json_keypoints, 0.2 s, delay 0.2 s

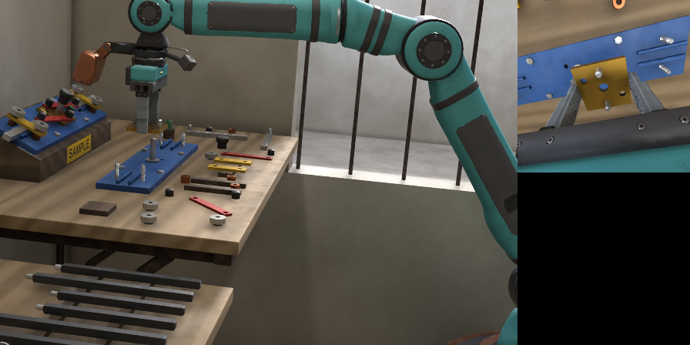R 895 243 101, 0 0 -100, -12 99 0, 66. Camera 250 1839 447, 24 -94 -24, -96 -26 7
{"arm": {"points": [895.5, 243.2, 221.0, 900.3, 200.7, 101.0, 890.1, 285.7, 101.0]}}

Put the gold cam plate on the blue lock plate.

{"arm": {"points": [900.8, 193.7, 206.0, 904.7, 155.7, 86.1, 896.5, 230.7, 85.8]}}
